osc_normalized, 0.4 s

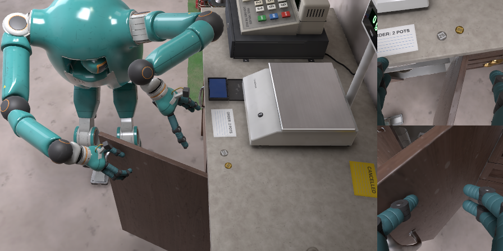R 545 173 823, -28 70 -65, 94 33 -5, 58, tips 0 -37 145, 12 38 147, -12 38 147. L 535 395 1010, 11 57 -81, 98 -20 -1, 126, tips 0 75 146, 12 -74 147, -12 -74 147. Camera 1349 385 1945, -66 1 -76, 0 100 1

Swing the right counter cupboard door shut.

[-0.479, 0.271, -0.021, -0.060, 0.119, 0.150, 0.05, 0.000, 0.000, 0.000, 0.000, 0.000, 0.000, 0.000, 0.000, 0.000, 0.000, 0.001, 0.000, 0.000, 0.000, 0.000, -1.00, 0.000, 0.000, 0.000, 0.000, 0.000, 0.000, 0.000, 0.000, 0.000]
